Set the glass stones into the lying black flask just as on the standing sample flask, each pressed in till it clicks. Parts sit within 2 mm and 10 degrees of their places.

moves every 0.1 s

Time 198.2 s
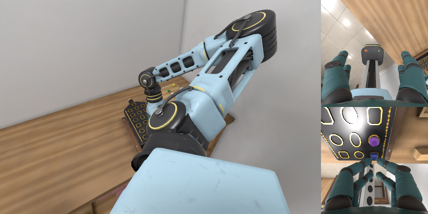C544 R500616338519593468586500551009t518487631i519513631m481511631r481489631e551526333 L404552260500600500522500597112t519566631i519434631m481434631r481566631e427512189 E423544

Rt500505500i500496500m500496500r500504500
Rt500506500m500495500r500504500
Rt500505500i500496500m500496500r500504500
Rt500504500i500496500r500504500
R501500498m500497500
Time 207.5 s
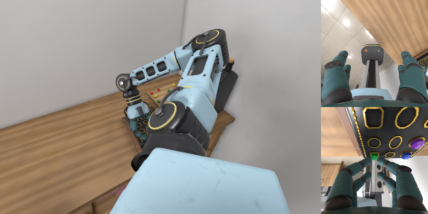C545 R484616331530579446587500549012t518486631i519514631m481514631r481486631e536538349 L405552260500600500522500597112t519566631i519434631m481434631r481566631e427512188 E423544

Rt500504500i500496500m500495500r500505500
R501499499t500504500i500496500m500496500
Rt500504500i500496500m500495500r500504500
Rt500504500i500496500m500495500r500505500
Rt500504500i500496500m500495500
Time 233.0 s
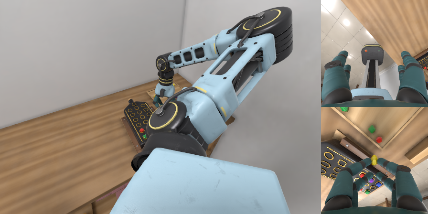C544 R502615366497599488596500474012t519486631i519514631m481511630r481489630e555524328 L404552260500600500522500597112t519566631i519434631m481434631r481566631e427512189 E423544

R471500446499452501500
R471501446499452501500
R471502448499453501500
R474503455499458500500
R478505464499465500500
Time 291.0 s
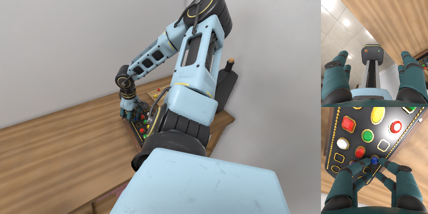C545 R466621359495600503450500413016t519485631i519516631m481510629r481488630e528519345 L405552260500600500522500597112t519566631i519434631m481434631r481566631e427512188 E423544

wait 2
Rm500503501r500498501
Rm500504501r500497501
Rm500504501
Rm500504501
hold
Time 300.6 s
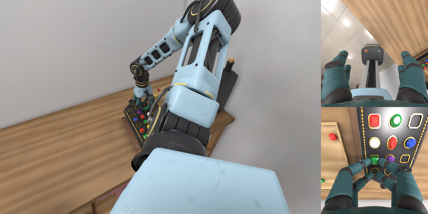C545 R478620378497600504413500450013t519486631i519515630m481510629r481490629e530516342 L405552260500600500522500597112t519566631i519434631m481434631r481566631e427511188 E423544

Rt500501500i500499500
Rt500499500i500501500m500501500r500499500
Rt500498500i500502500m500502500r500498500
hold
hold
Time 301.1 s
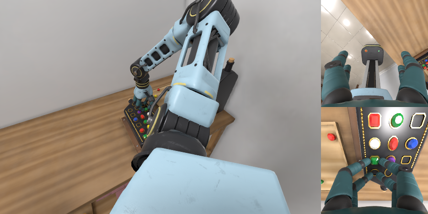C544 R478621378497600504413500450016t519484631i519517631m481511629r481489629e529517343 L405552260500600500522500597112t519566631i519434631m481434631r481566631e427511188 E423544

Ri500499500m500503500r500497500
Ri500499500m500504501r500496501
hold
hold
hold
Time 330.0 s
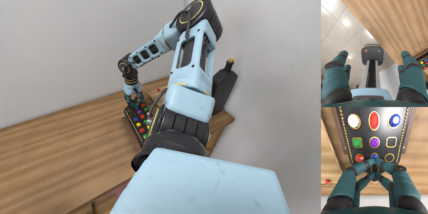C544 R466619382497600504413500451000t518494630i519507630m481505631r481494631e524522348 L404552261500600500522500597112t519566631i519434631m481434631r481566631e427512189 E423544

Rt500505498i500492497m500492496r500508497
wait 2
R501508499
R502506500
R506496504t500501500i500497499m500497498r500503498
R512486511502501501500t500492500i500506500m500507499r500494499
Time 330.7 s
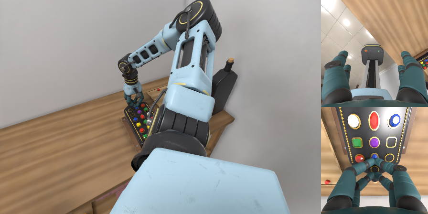C544 R466619382498600503413500451000t518495630i519507631m481506631r481493631e524523349 L404552261500600500522500597112t519566631i519434631m481434631r481566631e427512189 E423544

R525483526503503501500t500486501i500512500m500514500r500487500
R538486539503506501500t500487501i500512500
R546492547503507501500m500510501
R550498551503508501500i500504500
R551503553503508501500m500502500r500498500
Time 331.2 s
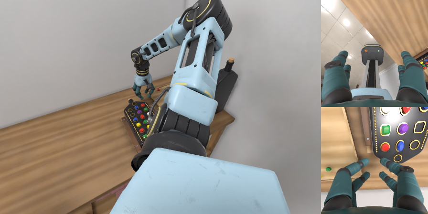C544 R479615396496600507410499457023t518481631i519520631m481519631r481481631e528521346 L405552260500600500522500597112t519566631i519434631m481434631r481566631e427511188 E423544

R551508553503508501500
R551513552503508500500
R552516552504508500500
R551519551504508500500
R550521550504507500500
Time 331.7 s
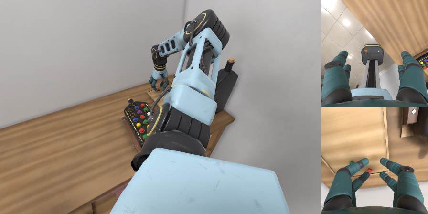C545 R499620417496599510406499467023t518481631i519520631m481520631r481480631e529530349 L404552260500600500522500597112t519566631i519434631m481434631r481566631e427511188 E423544

R544519544504506500500
R537517537503505500500
R524513525503504500500
R513510515
R505507506
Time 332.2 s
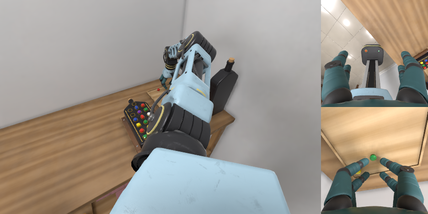C545 R512626431496599513404499473023t518480631i519520631m481520631r481480631e526542353 L404552260500600500522500597112t519566631i519434631m481434631r481566631e427511188 E423544

hold
hold
hold
hold
R500505501
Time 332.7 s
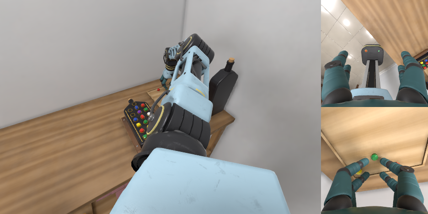C545 R512628431496599514404500474023t518480631i519520631m481520631r481480631e525543353 L404552260500600500522500597112t519566631i519434631m481434631r481566631e427511188 E423544

R500511502
R500514502
R500512501
R500508499
R500504499
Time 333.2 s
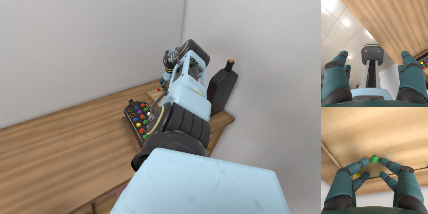C545 R512632432496599514404500474023t518481631i519520631m481520631r481480631e523548354 L404552260500600500522500597112t519566631i519434631m481434631r481566631e427511188 E423544

R501502498
hold
hold
R500501499t501505500i500495500m500495500r500505500
hold
Rm500495500r500505500
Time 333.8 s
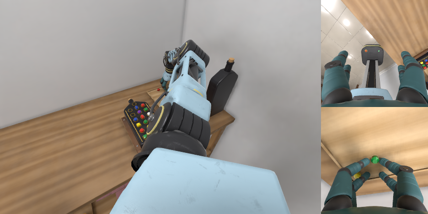C544 R512632433497599514404500474017t519483631i519517631m481517631r481483631e523548355 L404552260500600500522500597112t519566631i519434631m481434631r481566631e427512188 E423544

Rt500503499i500497499m500497499r500503499
R499499498t500503499i500496499m500496499r500504499
R498491498t500504499
R496480496500501500500i500496499r500503499
R484470485500503500500
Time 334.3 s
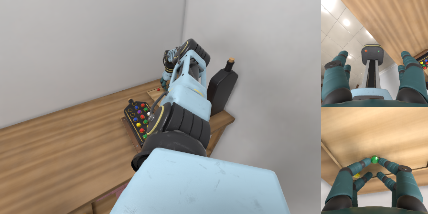C545 R512631432496599514403500474014t519485631i519516631m481512630r481488630e524546354 L404552260500600500522500597112t519566631i519434631m481434631r481566631e427511188 E423544

R470465471500505500500e517461489
R458465459500507501500
R451468453500508501500
R447473450499509501500
R445478448499509500500
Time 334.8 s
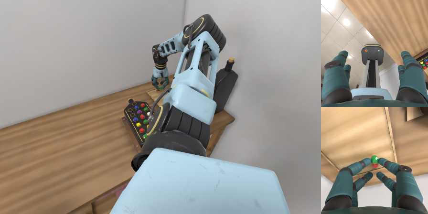C545 R497618419498599515401500483014t519485631i519516631m481512630r481488630e529530349 L404552260500600500522500597112t519566631i519434631m481434631r481566631e427511188 E423544

R444485447499509500500
R444491446499509501500
R444496445499509501500e487488499
R445499446499508501500
R452503451499507501500
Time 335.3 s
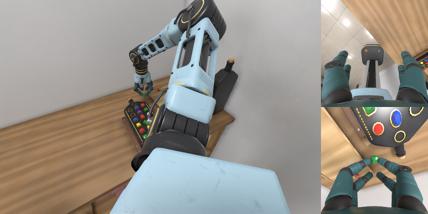C545 R475615399500599515400501495014t519485631i519516631m481512630r481488630e525521347 L405552260500600500522500597112t519566631i519434631m481434631r481566631e427511188 E423544

R461505459499506501500
R475507473
R487508487
R495506496500501501500
hold
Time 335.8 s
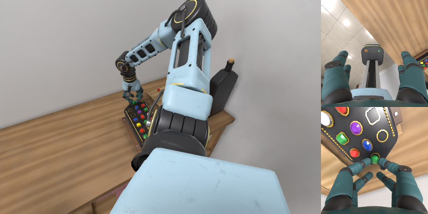C545 R464618389500599514400500500014t519485631i519516631m481512630r481488630e521522348 L405552260500600500522500597112t519566631i519434631m481434631r481566631e427511188 E423544

hold
hold
hold
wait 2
R501501499500499500500
R501503499500498500500
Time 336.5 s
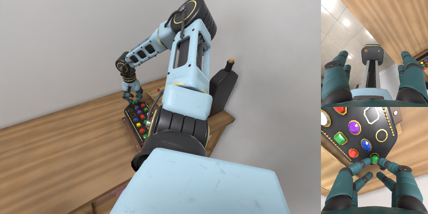C545 R464618389500599514400500500014t519485631i519516631m481512630r481488630e520522349 L405552260500600500522500597112t519566631i519434631m481434631r481566631e427511188 E423544

R501505499
R500505499t500502500i500496499
R500504499t500501500i500499500
Rt500499500i500501500m500501500r500499500
Rt500497500i500503500m500503500r500497500
hold
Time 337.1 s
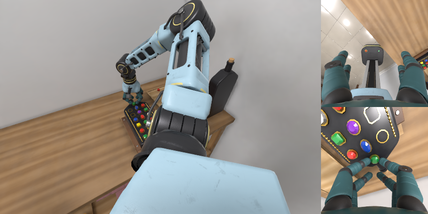C545 R464620389500599514400500499018t519483631i519518631m481513630r481487630e520523349 L405552260500600500522500597112t519566631i519434631m481434631r481566631e427511188 E423544

hold
R501499499i500499500m500502501r500498501
Ri500499500m500502501r500498501
Rm500502501r500497501
hold
Rm500502500
hold
Rm500501500
R501498499
R501493498
R501487498t500506499i500495500m500495500r500504500
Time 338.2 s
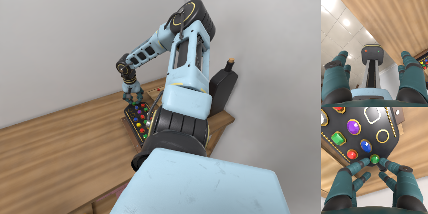C545 R464620389500599514400500499019t519482632i519518631m481517631r481483631e520523349 L405552260500600500522500597112t519566631i519434631m481434631r481566631e427511188 E423544

R500488498
Rt500506500i500495500m500495500
Rt500505500i500495500m500495500r500504500
R501498499t500504500i500495500m500495500r500504500
Rt500505500i500495500m500495500r500504500
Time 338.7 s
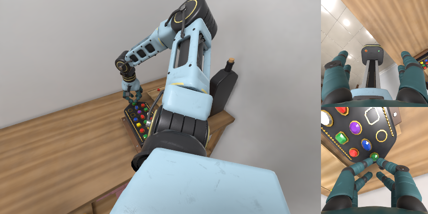C545 R464617389500599514400500499004t519490631i519511631m481511631r481488631e521522348 L405552260500600500522500597112t519566631i519434631m481434631r481566631e427511188 E423544

Rt500505500i500495500m500495500r500504500
Rt500504500i500495500m500495500r500504500
R501500499t500503500i500496500r500504500
R501505499r500504501
R501510499t500504498i500494497m500496498r500504498
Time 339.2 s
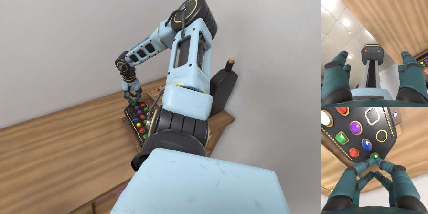C545 R464617389499599514400500499000t519494632i519507632m481506632r481492631e521522348 L405552260500600500522500597112t519566631i519434631m481434631r481566631e427511188 E423544

R501510499t500505498i500493497m500494497r500505498
Rt500508496i500489495m500490495r500508495
Rt500507497r500508496
Rm500491496
hold
hold
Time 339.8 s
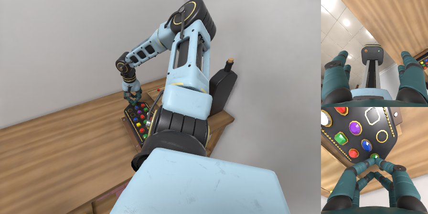C544 R464618390499599514400499499000t519494631i519507631m481505631r481493631e520523350 L404552261500600500522500597112t519566631i519434631m481434631r481566631e427512189 E423544

R506496505502500499500t500506498i500491496m500494497r500506497
R513487512504500499500t500498499i500500498m500502499r500498499
R527484525507501499500t500489500i500509499m500512500r500490500
R541486536511502500500t500485500i500512499m500514500r500487500
R550490544513503500500i500512501r500489501
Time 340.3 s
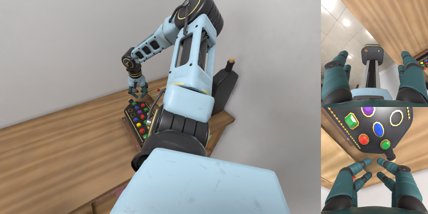C545 R472615397500598521400500500015t519484631i519515630m481515631r481484631e523519346 L405552260500600500522500597112t519566631i519434631m481434631r481566631e427511188 E423544

R553493548514503500500
R554496550514503500500
R554498551514503499500i500501500m500502500
R555502551515503499500
R555506550515503499500
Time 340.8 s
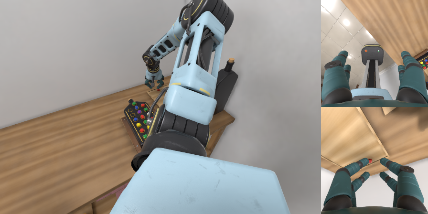C545 R493614417501592538400500504024t519480631i519520631m481520631r481480631e526518344 L405552260500600500522500597112t519566631i519434631m481434631r481566631e427512188 E423544

R555511549515503499500e504517508
R555516548515503499500
R554520547515503499500
R553522546515503498500
R547520541513503498500
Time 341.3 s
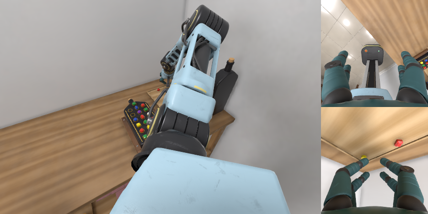C545 R514621437504584555400500508024t519480631i519520631m481520631r481480631e527526348 L404552260500600500522500597112t519566631i519434631m481434631r481566631e427511188 E423544

R539517534511502499500
R526512525508501499500
R515508517
R507505510
hold
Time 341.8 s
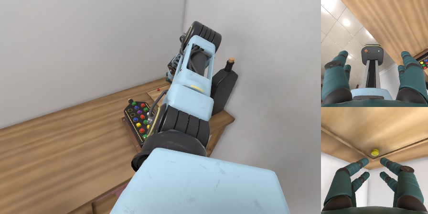C545 R522625445505579561400500509024t519480631i519520631m481520631r481480631e527534351 L404552260500600500522500597112t519566631i519434631m481434631r481566631e427511188 E423544

hold
hold
hold
hold
R500505499
R499511500
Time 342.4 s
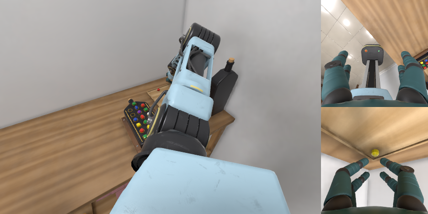C545 R522626446506579561400500509024t519480631i519520631m481520631r481480631e527535352 L404552260500600500522500597112t519566631i519434631m481434631r481566631e427511188 E423544

R499513500
R499512499
R500508499
Rt500504500i500495500m500496500r500505500
hold
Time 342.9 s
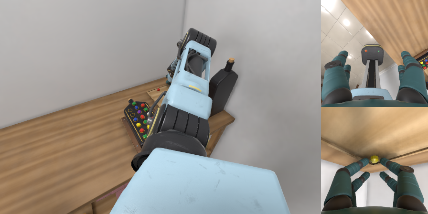C545 R522630446506579561400500509023t519481631i519520631m481520631r481481631e525539353 L404552260500600500522500597112t519566631i519434631m481434631r481566631e427511188 E423544

R501501499t500504500i500495500m500496500r500505500
R501501499i500498500m500498500r500501500
Rt500502499i500495498m500496499r500504498
Rt500502499
R501499499r500504499
R500489498t500502500
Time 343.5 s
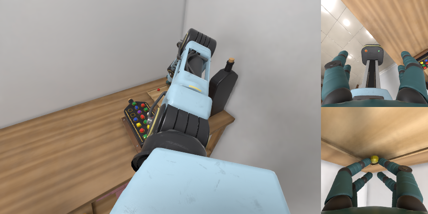C545 R522630446506579561400500509015t519485630i519515630m481514630r481488630e525539353 L404552260500600500522500597112t519566631i519434631m481434631r481566631e427512188 E423544

R496478495500498500500
R483469481500488500500i500497500
R469466465500476500500m500499500
R458467451500466500500
R453470444500462500500
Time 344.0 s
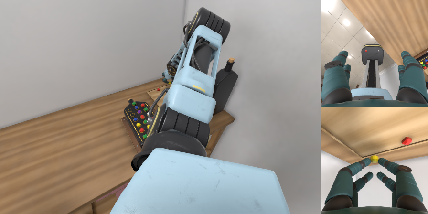C545 R512619437491579561401501485014t519485631i519515631m481513630r481489630e529527348 L404552260500600500522500597112t519566631i519434631m481434631r481566631e427512188 E423544

R450475440500460501500t500503499i500496499m500499500r500501500
R448479438500459501500
R447486436500459501500e560519470
R447491435500459501500e553529475
R446496435500459501500
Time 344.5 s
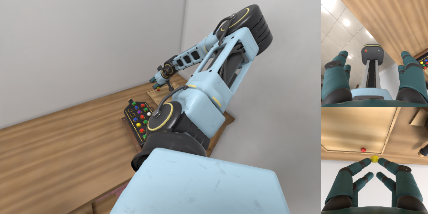C544 R494613416464579550419501441014t519485631i519515631m481512630r481490630e547524336 L404552260500600500522500597112t519566631i519434631m481434631r481566631e427512188 E423544

R445498435499458501500
R445499436499458501500
R445499436499458501500
R447500435500459501500e506530504
R449501436500460501500e499527509
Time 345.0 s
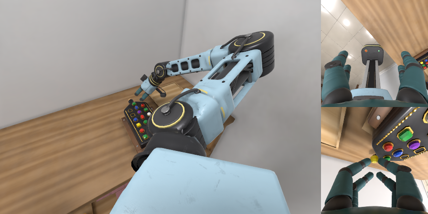C545 R470614388442579521466501406014t519485631i519515631m481512630r481490630e556535333 L404552260500600500522500597112t519566631i519434631m481434631r481566631e427512188 E423544

R455503441500464501500e496524511
R464505450500469501500
R474506466499479501500
R483506481
R491504492
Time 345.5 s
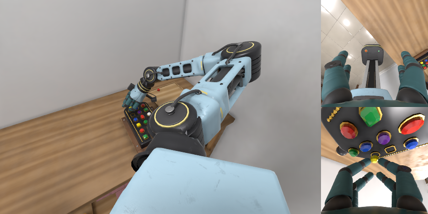C545 R458616373438579501498500400014t519485631i519515631m481512630r481490630e554542337 L404552260500600500522500597112t519566631i519434631m481434631r481566631e427512188 E423544

R495502496500498500500
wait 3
R501499499
hold
hold
R501501499
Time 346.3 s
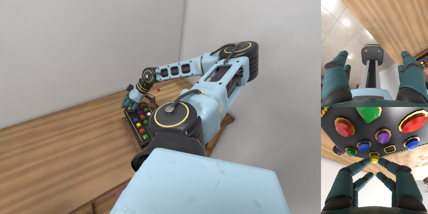C545 R457616373438579500499500400014t519485631i519515631m481512630r481490630e553542338 L404552260500600500522500597112t519566631i519434631m481434631r481566631e427512188 E423544

R501503499500499500500
R501505499
R501505499t500502500
Rt500501500i500499500
Rt500499500i500501500m500501500r500499500
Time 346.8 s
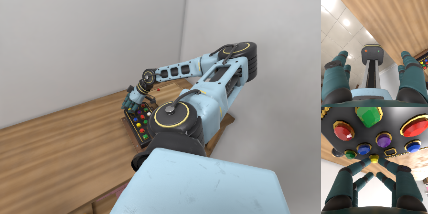C545 R457618373438579500500500400014t519485631i519515631m481512630r481490630e552543339 L404552260500600500522500597112t519566631i519434631m481434631r481566631e427512188 E423544

R501500499t500498500i500502500m500503500r500497500
Ri500502500
Rm500502500r500498500
Rr500497501
Rm500502501r500496501
Rr500496501
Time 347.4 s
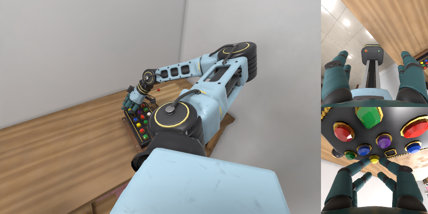C545 R457618373438579500500500400019t519483631i519518631m481515630r481485631e552543339 L404552260500600500522500597112t519566631i519434631m481434631r481566631e427512188 E423544

Rm500503501
hold
Rr500498500
hold
R500498499r500499500
R501493499
R501488499t500505500i500494500m500496500r500504500
R501488499
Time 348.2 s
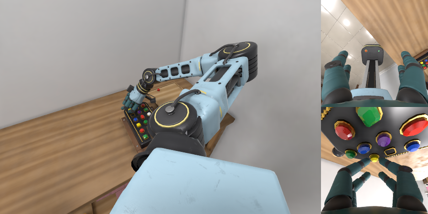C545 R458617373439579500500500400017t519484631i519517631m481517631r481483631e553543338 L404552260500600500522500597112t519566631i519434631m481434631r481566631e427512188 E423544

Rt500505500i500494500m500495500r500504500
Rt500505500i500494500m500495500r500504500
Rt500505500i500494500m500495500r500504500
Rt500505500i500494500m500495500r500504500
Rt500505500i500494500m500495500r500504500
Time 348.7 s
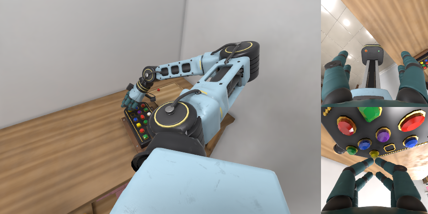C545 R458615373439579500500500400000t519492631i519508632m481510631r481489631e553542338 L404552260500600500522500597112t519566631i519434631m481434631r481566631e427512188 E423544

Rt500504500m500495500r500504500
R501500499m500496500r500504500
R501505499m500497500r500504500
R501510499t500504498i500494497m500497499r500503499
R500510499t500506498i500491496m500495498r500505498
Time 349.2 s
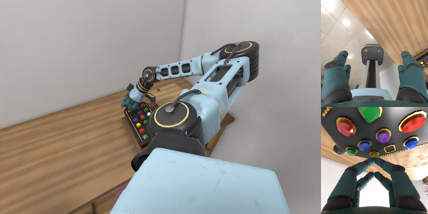C544 R457616373438579500500500400000t518493632i519507633m481506632r481492631e553542338 L404552260500600500522500597112t519566631i519434631m481434631r481566631e427512189 E423544

Rt500508496i500487494m500491495r500508496
Rm500491496
Rm500492496
hold
hold
R505497506501495498500t501507497i500489495m500494497r500505497
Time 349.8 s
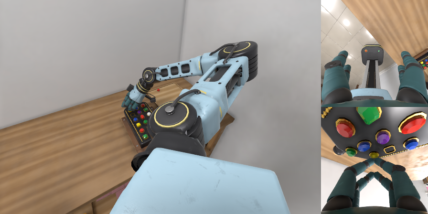C544 R457616373438579500500500400000t518493632i519507632m481505631r481493631e552543339 L404552261500600500522500597112t519566631i519434631m481434631r481566631e427512190 E423544

R510488515502490496500t501499499i500499498m500502499r500498499
R521487532505480491500t501490500i500508499m500511500r500490500e495511506
R531489547507471488500t500486501i500511499m500514501r500488501e485513514
R537494554509464485500t500489500m500512501e475513521
R540496558509461484500e465510526
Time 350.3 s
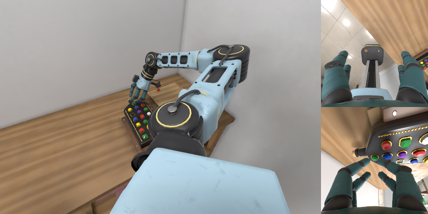C545 R467613387452587489532505406019t519482631i519517631m481517631r481482631e549546341 L404552260500600500522500597112t519566631i519434631m481434631r481566631e427511188 E423544

R540498559510460483500e459509527
R541500560510460483500i500502500r500499500
R540504558510460482500
R540509556510460482500
R539518552512460484500
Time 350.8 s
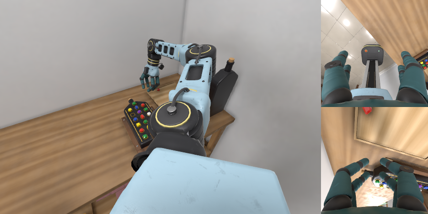C545 R484615411481597482577503437023t519481631i519520631m481519631r481481631e531549352 L404552260500600500522500597112t519566631i519434631m481434631r481566631e427511188 E423544

R537525549514461487500
R533530542515464490500
R528530534514470492500
R519524521510480494500
R511517509
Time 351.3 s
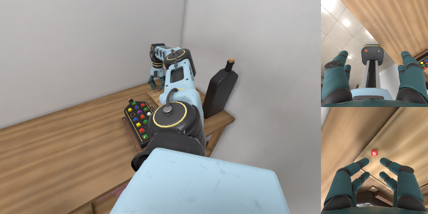C545 R495626425498600493596500473023t519481631i519520631m481519631r481481631e516555356 L405552260500600500522500597112t519566631i519434631m481434631r481566631e427511188 E423544

R505510502504495498500
hold
hold
hold
hold
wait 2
